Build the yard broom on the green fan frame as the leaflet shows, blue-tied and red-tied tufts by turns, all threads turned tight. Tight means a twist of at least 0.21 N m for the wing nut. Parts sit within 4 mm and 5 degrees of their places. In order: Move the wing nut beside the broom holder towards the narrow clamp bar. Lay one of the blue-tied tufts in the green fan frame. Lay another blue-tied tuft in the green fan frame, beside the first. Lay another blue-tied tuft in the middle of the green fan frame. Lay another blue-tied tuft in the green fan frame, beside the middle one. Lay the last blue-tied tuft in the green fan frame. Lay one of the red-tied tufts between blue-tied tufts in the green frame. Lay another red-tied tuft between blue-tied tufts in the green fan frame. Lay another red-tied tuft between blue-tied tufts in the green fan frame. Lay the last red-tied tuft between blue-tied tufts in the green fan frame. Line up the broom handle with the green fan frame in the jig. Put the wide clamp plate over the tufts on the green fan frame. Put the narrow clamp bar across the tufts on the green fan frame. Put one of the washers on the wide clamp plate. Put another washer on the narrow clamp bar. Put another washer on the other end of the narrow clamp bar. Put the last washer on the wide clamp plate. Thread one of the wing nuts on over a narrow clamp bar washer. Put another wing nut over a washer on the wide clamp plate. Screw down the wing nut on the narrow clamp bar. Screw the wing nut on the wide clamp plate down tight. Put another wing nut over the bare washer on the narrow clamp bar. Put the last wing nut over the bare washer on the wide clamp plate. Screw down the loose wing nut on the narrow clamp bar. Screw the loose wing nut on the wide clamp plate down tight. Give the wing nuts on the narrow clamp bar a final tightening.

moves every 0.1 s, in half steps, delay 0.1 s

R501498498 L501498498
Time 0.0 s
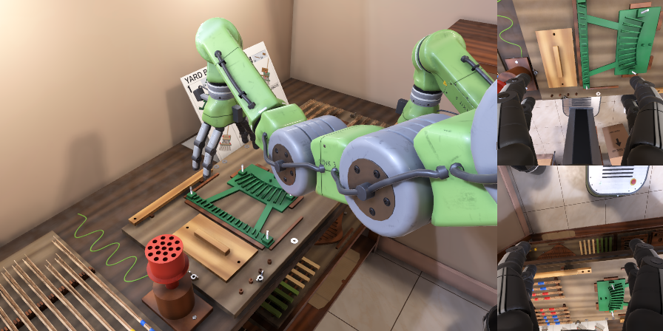C537 R595633433500600500428500430126t518426647i518574647m482574647r482426647e628594367 L490624427500600500572500570126t518574647i518426647m482426647r482574647e525578360

hold
Re496516507 Le499496502
hold
Re496520509 Le498496501
hold
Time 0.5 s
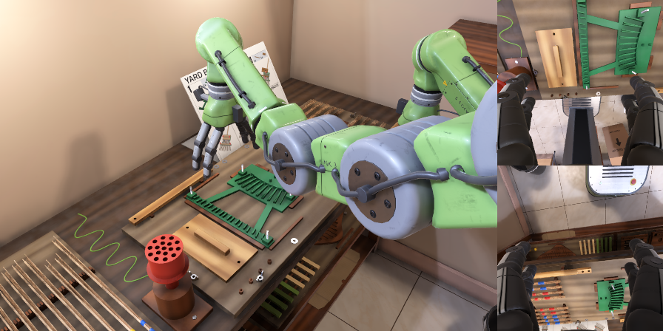C537 R595633433500600500428500430126t518426647i518574647m482574647r482426647e627597368 L490624427500600500572500570126t518574647i518426647m482426647r482574647e525577360

hold
L501498496
hold
hold
B501499500
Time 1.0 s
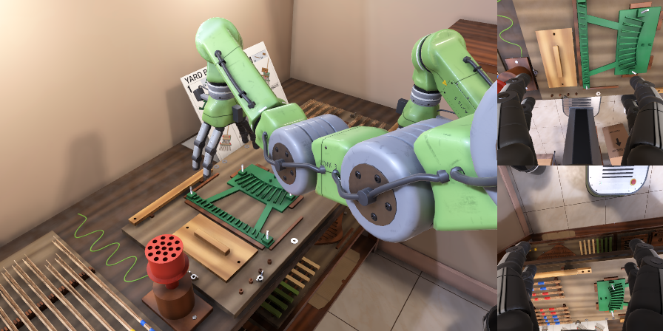C537 R595633433500600500428500430126t518426647i518574647m482574647r482426647e627598368 L490624427500600500572500570126t518574647i518426647m482426647r482574647e525577360

B507497502
R499500498 B517493505
B527489509
B536485512
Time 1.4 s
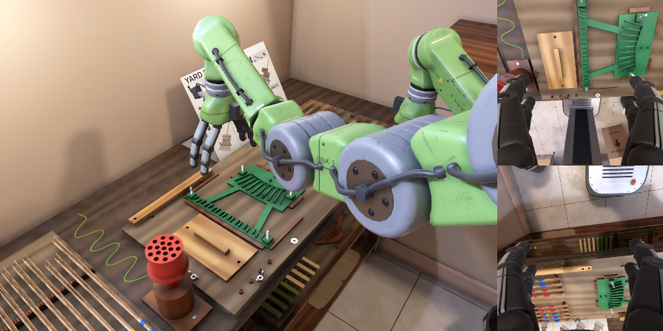C537 R591632438500600500429500429126t518426647i518574647m482574647r482426647e624598375 L486623430500600500571500571126t518574647i518426647m482426647r482574647e521577365

B543482514
B548480515
B550479515
B549479515
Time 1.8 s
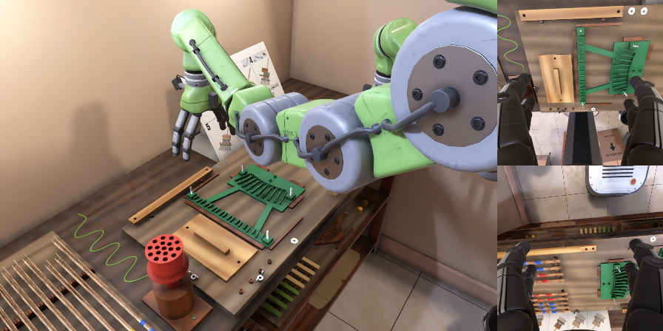C537 R579633456500600500432500427126t518426647i518574647m482574647r482426647e616598390 L474624444500600500568500574126t518574647i518426647m482426647r482574647e514577377

B545481514
B539484513
B532487510
B523490507
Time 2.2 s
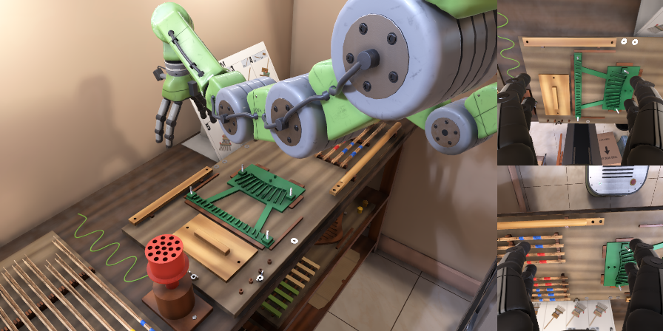C537 R566633474500600500435500424126t518426647i518574647m482574647r482426647e605598409 L462624458500600500565500576126t518574647i518426647m482426647r482574647e504578392

B513494504
hold
hold
hold
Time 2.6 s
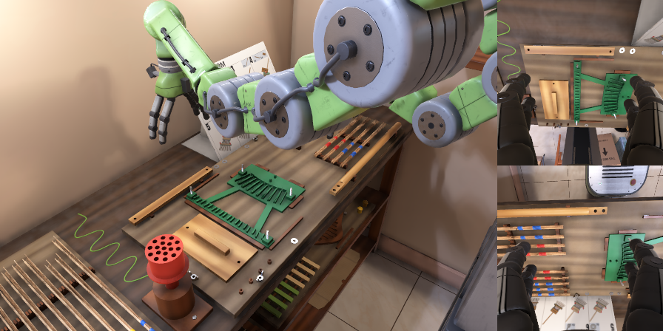C537 R563633478500600500436500423126t518426647i518574647m482574647r482426647e602598416 L459624461500600500564500577126t518574647i518426647m482426647r482574647e501578397

hold
hold
hold
hold
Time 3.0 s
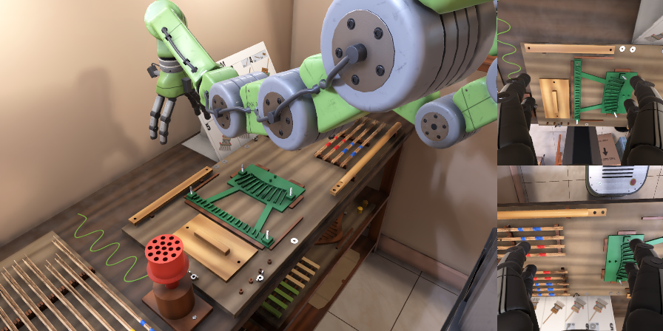C537 R563633477500600500436500423126t518426647i518574647m482574647r482426647e601598416 L459623460500600500564500577126t518574647i518426647m482426647r482574647e501577398

hold
hold
hold
L503482495t500497500i500503500m500503500r500497500
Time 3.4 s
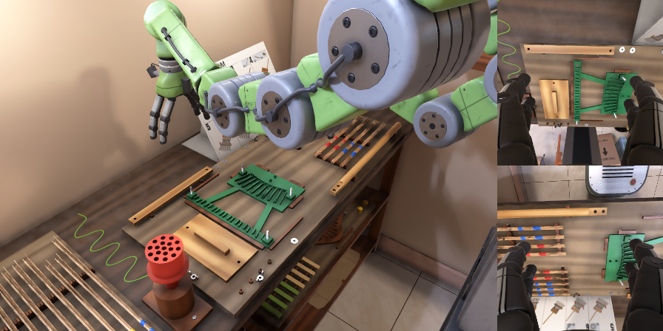C537 R563633477500600500436500423126t518426647i518574647m482574647r482426647e602598416 L459624461500600500564500577126t518574647i518426647m482426647r482574647e501577398

L500470494t500492500i500509500m500509500r500491500
L500470485496498501500t500488500i500512500m500512500r500488500
L500478473492494502500t500489500i500511500m500511500r500489500
L502486464489492505500t500492500i500511500m500511500r500489500
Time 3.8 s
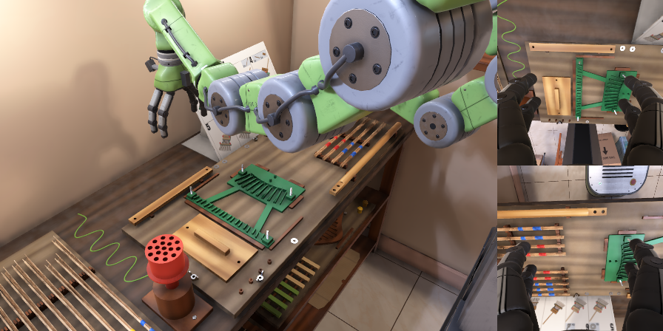C537 R563633478500600500436500423126t518426647i518574647m482574647r482426647e601598416 L459618458499600498563503578109t518562647i518438647m482438647r482562647e501576397

L505494459487492506500t500494500i500511500m500511500r500489500
L507498458485492506500t500495500i500511500m500511500r500489500
L509498460485490506500t500495500i500511500m500511500r500489500e514488490
L509500460485490506500t500493500i500511500m500511500r500489500e515482487
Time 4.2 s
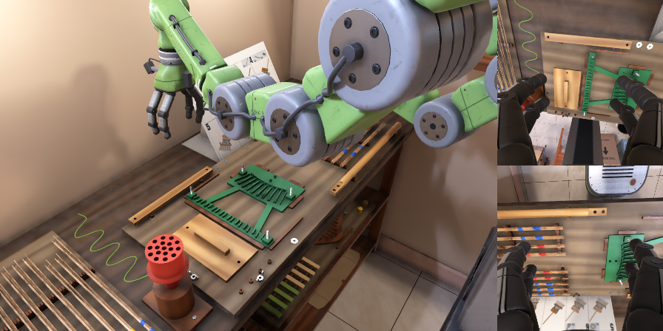C537 R563633477500600500436500423126t518426647i518574647m482574647r482426647e602598416 L459617450494599488557513581089t518555647i518450647m482450647r482550647e503576395

L512500461485492506500t500492500i500511500m500511500r500489500e516484485
L514500461487492506500t500491500i500512500m500512500r500488500e516490485
L514498461490492507500t500491500i500512500m500512500r500488500e518488482
L514500461490494507500t500491500i500512500m500512500r500488500e518488482
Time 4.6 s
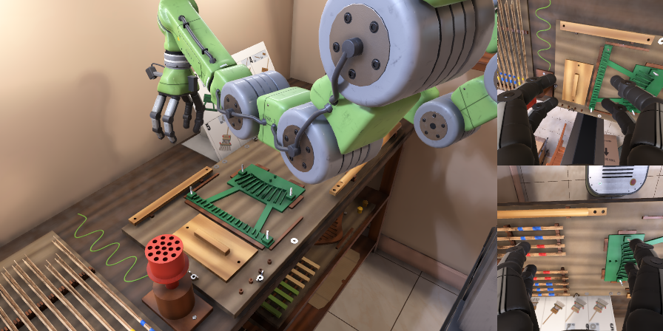C537 R563633478500600500436500423126t518426647i518574647m482574647r482426647e601598416 L461618441490597479551523583065t518545647i518464647m482464647r482536647e507574390

L516500462489494505500t500492500i500512500m500512500r500488500e518486482
L516498462491494505500t500489500i500512500m500512500r500488500e516486483
L516498462491494505500t500488500i500513500m500513500r500487500e517486480
L518500463491494505500t500488500i500513500m500513500r500487500e517488480
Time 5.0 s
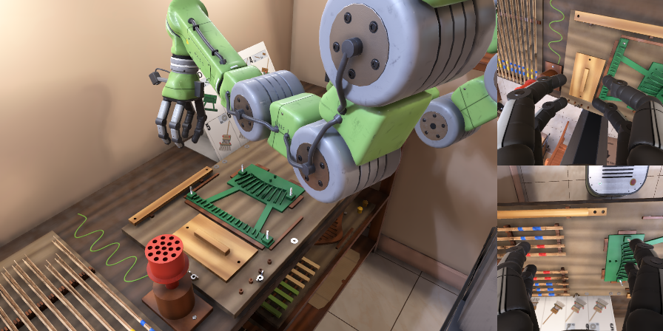C537 R563633477500600500436500423126t518426647i518574647m482574647r482426647e601598416 L464617433487595473546530584039t518532647i518478647m482478647r482522647e512572385

L518500463491494505500t500487500i500506500m500506500r500494500e517488480
L518500463493496504500t500487500i500506500m500506500r500494500e517486478
L518500461493496504500t500487500e516486477
L518500461493496504500t500494498i500513496m500513496r500487496e516488477
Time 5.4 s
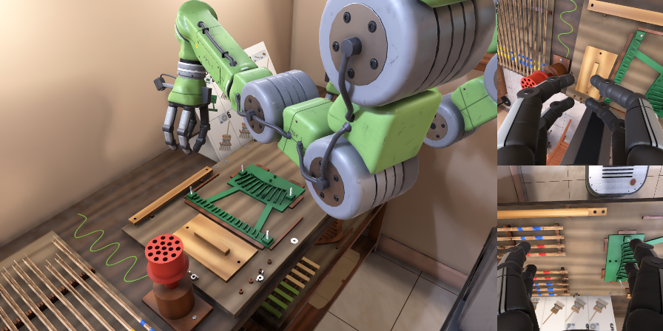C537 R563633478500600500436500423126t518426647i518574647m482574647r482426647e601598416 L467618427485594468542535583017t518519647i518485647m482485647r482515647e515570381

L516500462495496504500t500498499i500501499m500501499r500499499
L516500462494496502500t500499500i500499500m500499500r500501500
L514500463494496502500
L512498461495498504500
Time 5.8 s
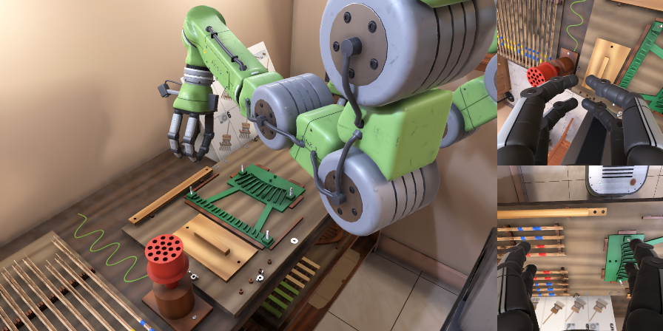C537 R563633477500600500436500423126t518426647i518574647m482574647r482426647e601598417 L471618418483592464539540583009t518513647i518488646m482488646r482512646e519569374

L511500459497498503500t500499500
L509500460
L507500458e511510474
L502498458e507516475
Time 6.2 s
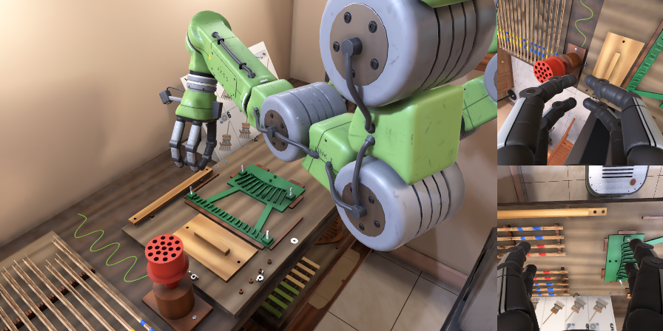C537 R563633477500600500436500423126t518426647i518574647m482574647r482426647e601598417 L472618410482591463537541583009t518513647i518488647m482488647r482512647e523570367

L496500459e506516477
L493500460e505512480
L492500459e506512479
L493500460e506514479
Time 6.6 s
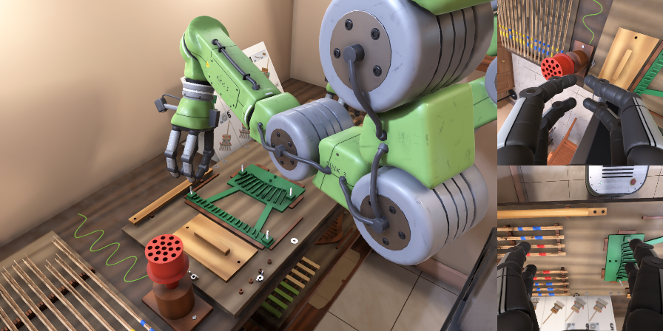C537 R563633478500600500436500423126t518426647i518574647m482574647r482426647e601598417 L471618402482591463537541583009t518513647i518488647m482488647r482512647e524573363

L493502460e508514479
L495502460e508512479
L495502460e508510479
L495510462e507514481
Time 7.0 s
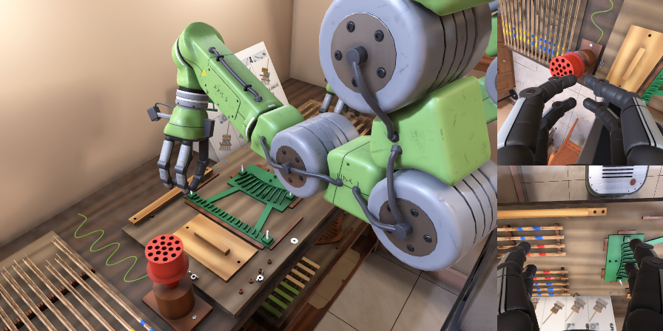C537 R563633477500600500436500423126t518426647i518574647m482574647r482426647e601598417 L469618393482591463538541583009t518513647i518488647m482488647r482512647e526576356

L496518466
L498526480
L500534492
L501536498
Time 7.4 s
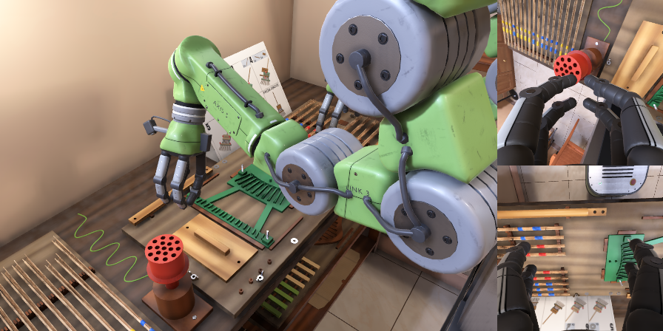C537 R563633477500600500436500423126t518426647i518574647m482574647r482426647e601598417 L468623389482591462537542583009t518513647i518488647m482488647r482512647e527580354

L501532498
L502518499500500500500
hold
hold
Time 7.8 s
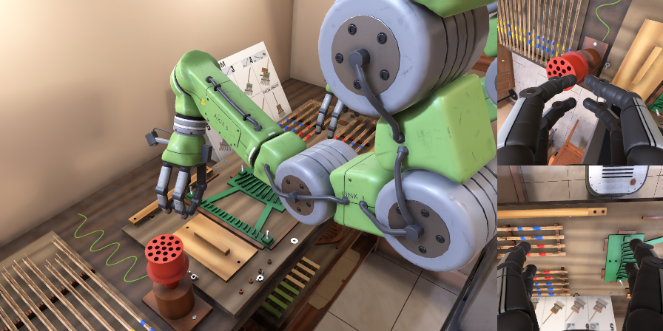C537 R563633477500600500436500423126t518426647i518574647m482574647r482426647e601598417 L468628389482591462537542583009t518513647i518488647m482488647r482512647e527584354

L501500498
R501498502t500503500i500498500m500498500r500502500
R496498514500508500500t500508500i500492500m500492500r500508500
R491496528500514500500t500512500i500488500m500488500r500512500e486486523
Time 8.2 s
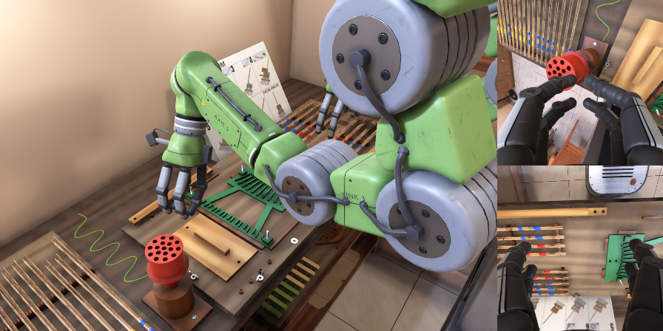C537 R563633479500600500434500425125t518430647i518571647m482571647r482429647e601598418 L468628389482591462537542583009t518513647i518488647m482488647r482512647e527585354

R488496537500518500500t500511500i500489500m500489500r500511500e483484528
R489496541500520500500t500508500i500489500m500489500r500511500e482482530
R489496541502522501500t500506500i500489500m500489500r500511500e482484530
R489492541502524501500t500504500i500489500m500489500r500511500e484482530
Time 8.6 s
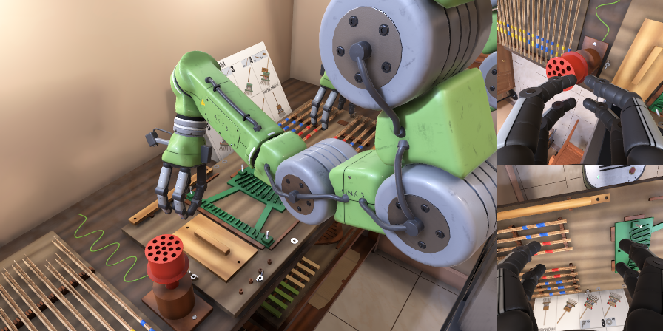C537 R561632486500600499425500433101t518441647i518558647m482558647r482442647e598595423 L468628389482591462537542583009t518513647i518488647m482488647r482512647e527584354

R489494541502524499500t500505500i500489500m500489500r500511500e482482532
R489494541502526499500t500507500i500489500m500489500r500511500e482480532
R489494541502526501500t500508500i500489500m500489500r500511500
R489494541502526501500t500509500i500489500m500489500r500511500
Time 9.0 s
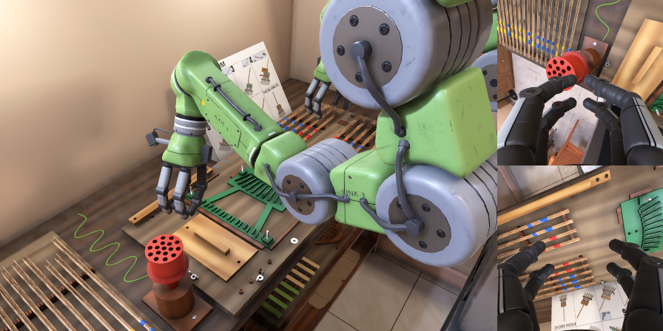C537 R558632495501600499414500448080t518448647i518545647m482545647r482455647e594590430 L468628389482591462537542583009t518513647i518488647m482488647r482512647e527584354

R489494541500526500500t500509500i500488500m500488500r500512500
R487494541500526500500t500509500i500488500m500488500r500512500
R487494541502528501500t500508500i500488500m500488500r500512500
R488494539502528501500t500510500i500487500m500487500r500513500
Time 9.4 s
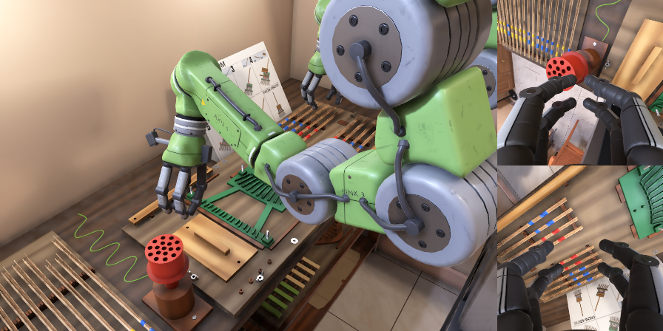C537 R555631506500600499405500469053t518460647i518530647m482530647r482470647e589587440 L468628389482591462537542583009t518513647i518488647m482488647r482512647e527584354

R488494539502528501500t500512499i500487499m500487499r500513499
R488494539502528501500t500512499i500488499m500488499r500512499
R489494541502528499500t500513500i500494500m500494500r500506500
R487494541500528500500t500512500i500496500m500496500r500504500
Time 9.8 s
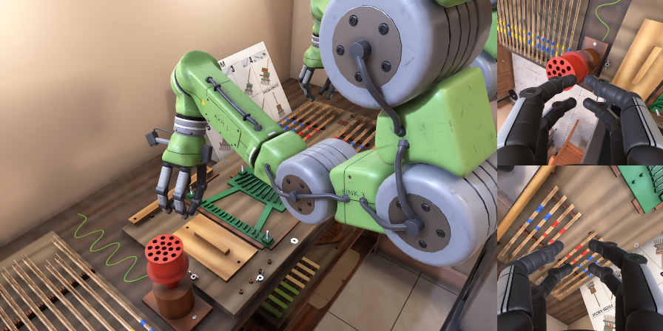C537 R553630515500600500401500489026t518475646i518516646m482516646r482484646e586584448 L468628389482591462537542583009t518513647i518488647m482488647r482512647e527584354

R487494541501528502500t500511500i500498500m500498500r500502500
R488494539502528501500t500505498i500489496m500489496r500511496
R488494539502528499500t500501500i500499500m500499500r500501500
R488494539502528499500t500503499i500496499m500496499r500504499
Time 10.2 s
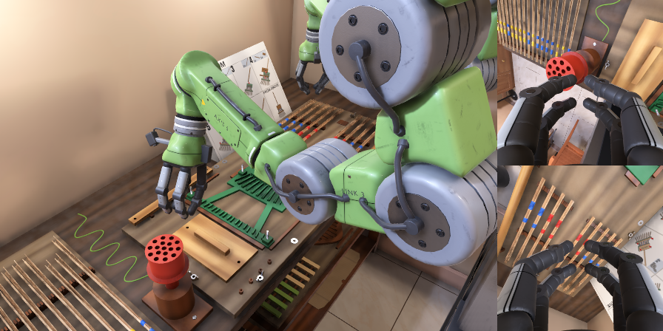C537 R550629523500600500400500508011t518484646i518511645m482511645r482489645e584581454 L468628389482591462537542583009t518513647i518488647m482488647r482512647e527584354

R488494539502528501500t500510497i500490496m500490496r500510496
R489494541502526501500t500500501i500502501m500502501r500498501
R489494541502526501500t500498502i500505502m500505502r500495502
R488494539502526499500
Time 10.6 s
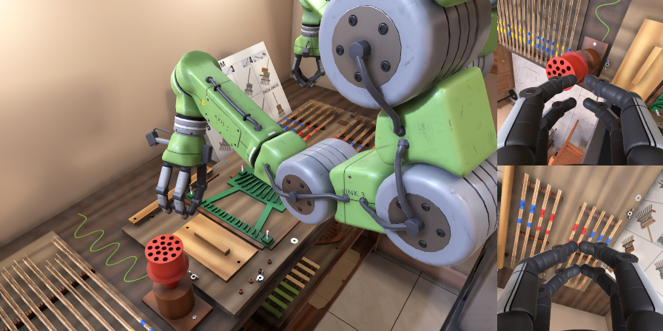C537 R548629533500600500404500528003t518488645i518508644m482508645r482492645e580577462 L468628389482591462537542583009t518513647i518488647m482488647r482512647e527584353

R486494539500526500500
R486492539501524502500
R488492539502524501500
R488494539502524501500
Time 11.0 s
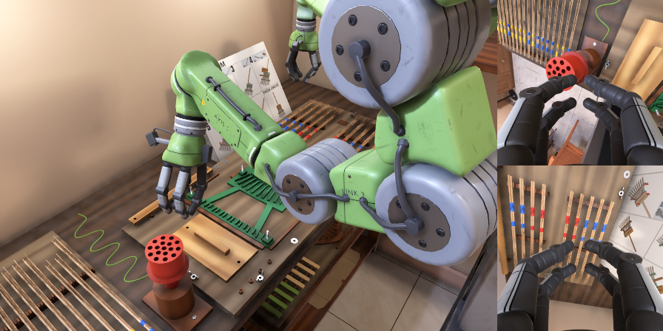C537 R545628543500600499412500547013t518485647i518514647m482514647r482486647e577570472 L468628389482591462537542583009t518513647i518488647m482488647r482512647e528584353

R488494539502522501500
R488494539502520499500e484472538
R490494536502518499500e483474536
R490494530502516501500
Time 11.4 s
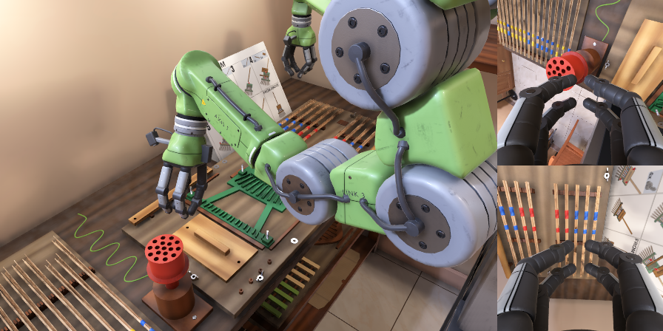C537 R543627551500600500419501559013t518485647i518514647m482514647r482486647e574565479 L468628389482591462537542583009t518513647i518488647m482488647r482512647e528584353

R494492516502510501500
hold
hold
hold
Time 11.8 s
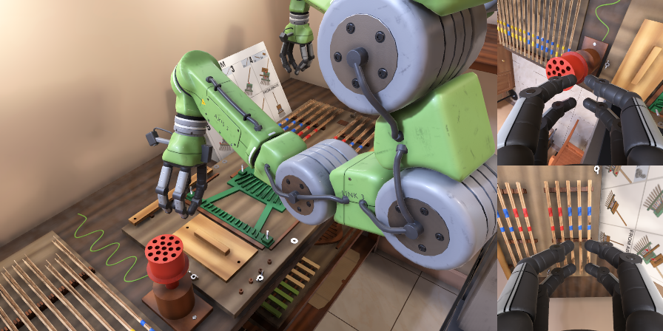C537 R542627554500600500423500564013t518485647i518514647m482514647r482486647e573561483 L468628389482591462537542583009t518513647i518488647m482488647r482512647e528584353

hold
hold
hold
R501496496
hold
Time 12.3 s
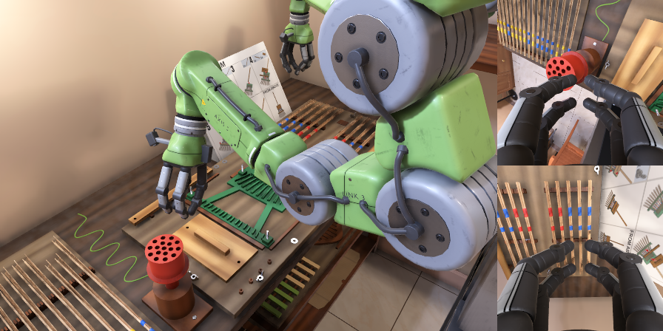C537 R542627554500600500423500564013t518485647i518514647m482514647r482486647e573561483 L468628389482591462537542583009t518513647i518488647m482488647r482512647e527584354

hold
hold
R501500496e497508503 L501502496
R499510496e497516503 L501510498
R499522496e497524503 L501522498
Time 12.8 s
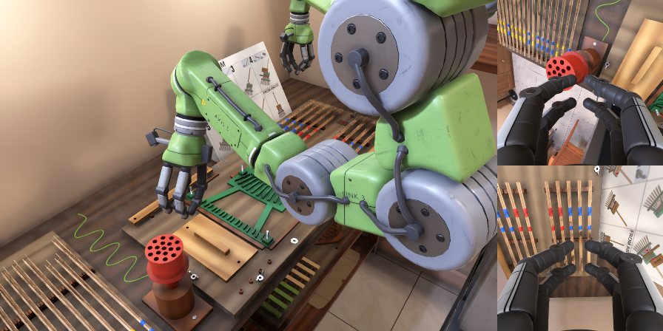C537 R542627554500600500423500564013t518485647i518514647m482514647r482486647e573563483 L468629389482591462537542583009t518513647i518488647m482488647r482512647e528586353

R501530496e499530502 L499532498
R501542496e499542502 L499544496e497544503
R501550498e499552502 L501552496e497552503
R501558498e499554502 L501560498e499558502
